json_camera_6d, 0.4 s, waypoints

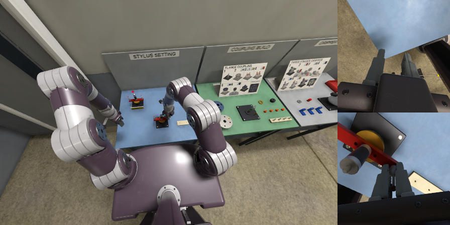R -3 37 949, 0 51 86, 60 -69 41, 13. L -340 74 781, 0 50 87, 88 41 -23, 34. Base. Camera 1793, 0 -50 -86
{"right": {"position": [-0.003, 0.037, 0.949], "rotation": [-0.799, -0.517, 0.307, 0.601, -0.688, 0.407], "gripper": 0.013}, "left": {"position": [-0.340, 0.074, 0.781], "rotation": [0.473, -0.763, 0.440, 0.881, 0.412, -0.233], "gripper": 0.034}, "base": [0.000, 0.000, 0.000]}

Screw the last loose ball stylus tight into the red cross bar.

{"right": {"position": [-0.004, 0.038, 0.951], "rotation": [-0.612, -0.680, 0.403, 0.791, -0.527, 0.312], "gripper": 0.028}, "left": {"position": [-0.341, 0.074, 0.781], "rotation": [0.473, -0.763, 0.440, 0.881, 0.411, -0.233], "gripper": 0.034}, "base": [0.000, 0.000, 0.000]}
